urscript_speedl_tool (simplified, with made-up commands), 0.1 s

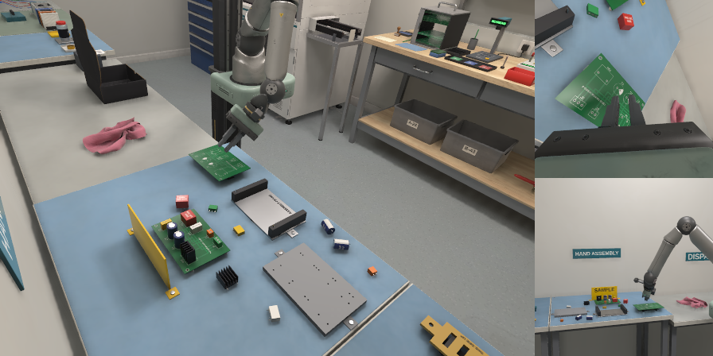R -95 546 900, -62 73 -29, -77 -63 5, 15. Base. Camera 1485, 4 59 81, 100 -7 0

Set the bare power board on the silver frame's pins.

speedl(in_tool([-0.136, 0.016, -0.043, -0.99, 0.18, -0.63]), a=5)
rq_move(219)
set_base([0.000, 0.000, 0.00])
